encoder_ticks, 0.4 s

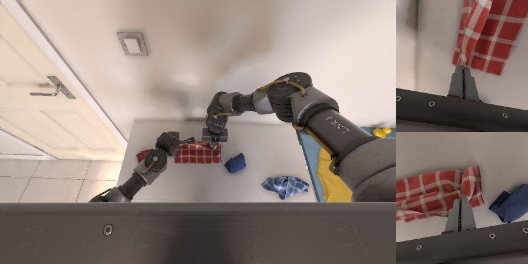R joints 69 1 -122 65 -53 -5 -21, 491 -75 847, -2 0 -100, -2 -100 0, 2. L joints 9 7 -40 89 12 -71 -62, 490 107 846, 42 -2 -91, -91 2 -42, 2. Torso joints 941. Base. Head 0 60. Camera 117 0 1620, 50 0 -87, 0 -100 0
2834,2065,665,2787,1446,1987,1806,2,2145,2133,1596,3065,2184,1242,1337,2,941,0,0,2048,2048,2730

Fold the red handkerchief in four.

2810,2066,653,2793,1469,1955,1799,0,2129,2172,1493,3056,2299,1343,1351,0,941,0,0,2048,2048,2730
